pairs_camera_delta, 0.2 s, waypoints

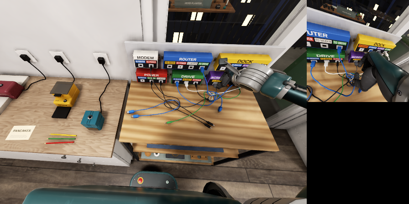R 321 -93 616, -20 36 91, 53 -74 41, 10, tips 18 29 106, 18 65 107, 6 43 74, -10 40 66, -21 39 59. Base. Head 3 57. Camera 663, 0 -54 -84

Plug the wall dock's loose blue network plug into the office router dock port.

position x=+7 y=+4 z=+8 rotation rx=-1.6 ry=-4.9 rz=-7.5 grip=-1 thumb thumb_x=+0 thumb_y=+0 thumb_z=+0 index index_x=+1 index_y=+0 index_z=+0 middle middle_x=+0 middle_y=+0 middle_z=-1 ring ring_x=+0 ring_y=+0 ring_z=+0 little little_x=+0 little_y=+0 little_z=+0 | base forward=+0 left=+0 turn_left=+0.0 | head pan=-0.1 tilt=+0.0
